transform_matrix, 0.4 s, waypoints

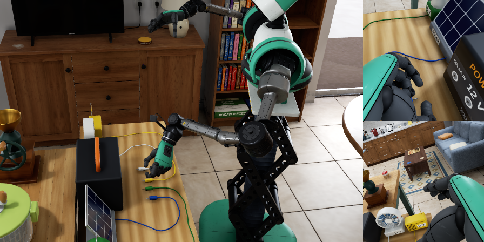R 459 -184 1288, 25 78 -57, 97 -22 12, 96, tips 15 -12 123, 21 106 124, 4 106 125, -13 107 122, -28 104 102. L 465 387 955, 63 2 -78, 22 -96 15, 14, tips 17 -26 106, 17 -67 108, 6 -43 74, -10 -40 66, -21 -39 60. Base. Camera 296 1630 1980, 3 -84 -54, -100 -6 4
right matrix: 0.029 0.968 0.249 0.459 0.582 -0.218 0.784 -0.184 0.813 0.122 -0.569 1.288; gripper: 0.096; thumb: 0.015 -0.012 0.123; index: 0.021 0.106 0.124; middle: 0.004 0.106 0.125; ring: -0.013 0.107 0.122; little: -0.028 0.104 0.102
left matrix: 0.745 0.221 0.630 0.465 0.266 -0.964 0.024 0.387 0.612 0.150 -0.776 0.955; gripper: 0.014; thumb: 0.017 -0.026 0.106; index: 0.017 -0.067 0.108; middle: 0.006 -0.043 0.074; ring: -0.010 -0.040 0.066; little: -0.021 -0.039 0.060
base: 0.000 0.000 0.000

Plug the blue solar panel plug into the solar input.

right matrix: 0.028 0.968 0.249 0.459 0.582 -0.218 0.784 -0.184 0.813 0.122 -0.569 1.287
left matrix: 0.827 0.278 0.489 0.406 0.238 -0.961 0.143 0.404 0.509 -0.002 -0.860 0.872; ring: -0.010 -0.040 0.067
